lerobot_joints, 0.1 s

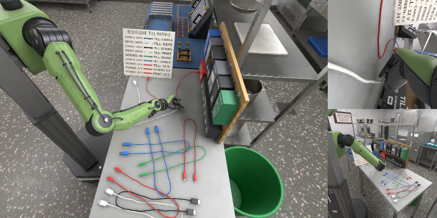R joints -21 52 90 -11 -12, 459 -513 840, 52 -65 -56, 78 63 0, 0, tips -3 38 121, 17 54 124, 7 45 63, -10 43 55. Torso joints 742. Base. Camera -77 -841 1628, 46 39 -79, 67 -74 2
{"j1.pos": -20.8, "j2.pos": 52.1, "j3.pos": 90.5, "j4.pos": -10.5, "j5.pos": -12.2, "grip.pos": 0, "thumb_x.pos": -3.5, "thumb_y.pos": 38.5, "thumb_z.pos": 120.6, "index_x.pos": 16.6, "index_y.pos": 53.8, "index_z.pos": 123.7, "middle_x.pos": 6.6, "middle_y.pos": 44.7, "middle_z.pos": 63.0, "ring_x.pos": -9.9, "ring_y.pos": 42.9, "ring_z.pos": 55.3, "t1.pos": 741.7, "forward.pos": 0.0, "left.pos": 0.0, "turn_left.pos": 0.0}

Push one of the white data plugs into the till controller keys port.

{"j1.pos": -20.4, "j2.pos": 51.3, "j3.pos": 89.7, "j4.pos": -10.0, "j5.pos": -13.1, "grip.pos": 0, "thumb_x.pos": 17.0, "thumb_y.pos": 62.8, "thumb_z.pos": 112.5, "index_x.pos": 21.1, "index_y.pos": 33.4, "index_z.pos": 113.6, "middle_x.pos": 6.6, "middle_y.pos": 44.5, "middle_z.pos": 63.6, "ring_x.pos": -9.9, "ring_y.pos": 42.1, "ring_z.pos": 56.0, "t1.pos": 741.7, "forward.pos": 0.0, "left.pos": 0.0, "turn_left.pos": 0.0}
